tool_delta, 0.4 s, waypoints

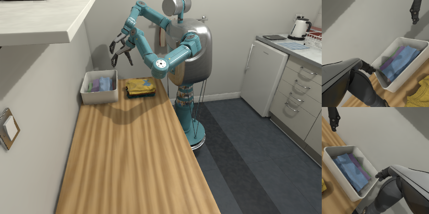R -318 509 1515, 0 100 0, -93 0 -37, 96, tips 15 -13 123, 21 106 124, 4 106 126. L -250 509 1254, 0 100 0, 99 0 11, 96, tips 15 12 123, 21 -102 126, 4 -106 126. Base. Camera 772, 0 56 83, 100 0 0

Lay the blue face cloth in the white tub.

done
